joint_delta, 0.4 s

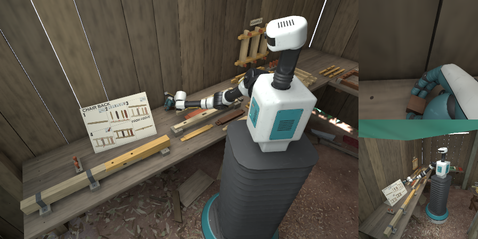R joints 19 35 50 0 -38 93, 494 -643 19, 49 5 -87, 10 -100 0, 28, tips 15 26 125, 24 68 126, 7 69 126, -10 40 66, -22 39 60. Torso joints 408. Base. Camera 374 666 1019, 2 -76 -65, -100 3 -6

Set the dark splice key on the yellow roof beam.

R500499498503499499477t503529490i498486495m500485494r500500497l501500498 B500500500
